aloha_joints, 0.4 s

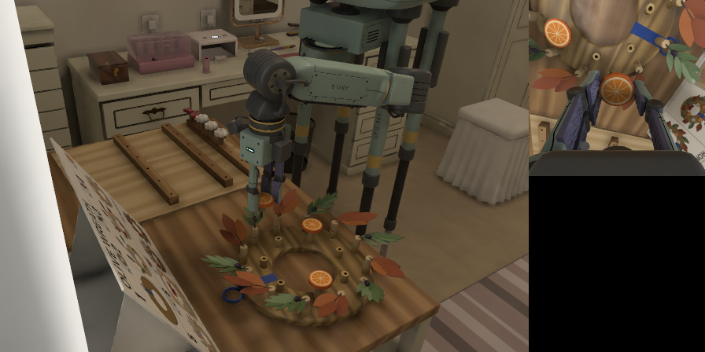R joints -70 106 78 86 74 103 67, 715 226 156, -1 -1 -100, 100 6 -1, 41. Torso joints 590. Base. Camera 1293 722 672, -65 -55 -52, -67 74 5
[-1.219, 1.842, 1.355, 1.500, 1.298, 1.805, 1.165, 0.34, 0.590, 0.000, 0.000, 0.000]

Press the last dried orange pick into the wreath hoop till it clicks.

[-1.176, 1.828, 1.393, 1.365, 1.356, 1.792, 1.288, 0.27, 0.590, 0.000, 0.000, 0.000]
